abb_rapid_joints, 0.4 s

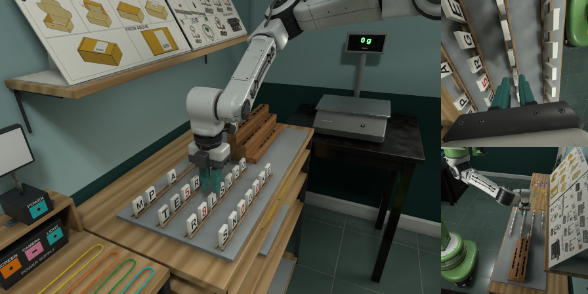R joints 37 83 -123 114 69 -63 1, 771 82 83, 0 0 -100, -99 12 0, 21. Torso joints 549. Base. Camera 511 657 520, 33 -83 -46, -94 -35 -4
MoveAbsJ [36.8,83.3,-123.0,113.8,68.8,-63.5,1.1], vmax, fine, tool0;
g_MoveTo 20.9;
Set_torso [549.0];
Set_base [0.0,0.0,0.0];

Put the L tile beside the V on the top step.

MoveAbsJ [36.2,82.8,-122.9,113.4,68.3,-63.5,1.6], vmax, fine, tool0;
